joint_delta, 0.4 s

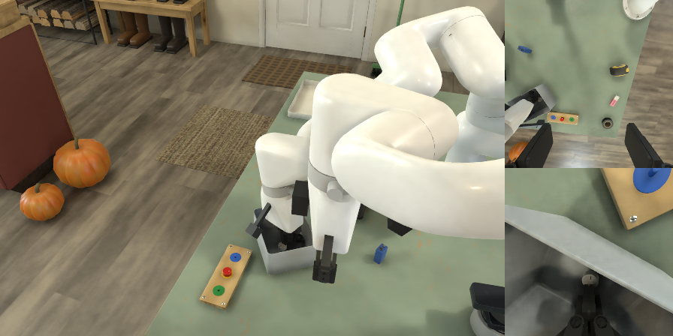R joints 72 30 -50 123 38 51 -58, 468 -131 39, -15 5 -99, 80 -58 -15, 0. L joints 44 -23 -10 122 -4 81 -144, 367 138 333, 0 0 -100, 0 100 0, 89. Camera 369 558 841, 19 -74 -64, -97 -23 -3

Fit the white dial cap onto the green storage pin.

R596476445540469419555530
